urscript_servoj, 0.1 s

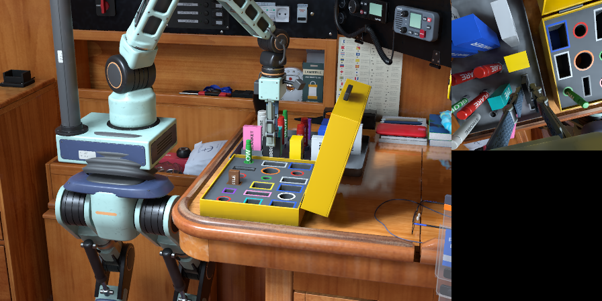R joints -57 -31 -121 123 -37 47 50, 143 -376 81, 0 0 -100, -100 0 0, 21. Torso joints 285. Base. Camera -1704 -760 720, 91 26 -34, 27 -96 -1
servoj([-1.0033, -0.5346, -2.1107, 2.1387, -0.6434, 0.8225, 0.8671])
rq_move(215)
set_torso([0.285])
set_base([0.000, 0.000, 0.0000])

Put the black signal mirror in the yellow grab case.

rq_move(241)
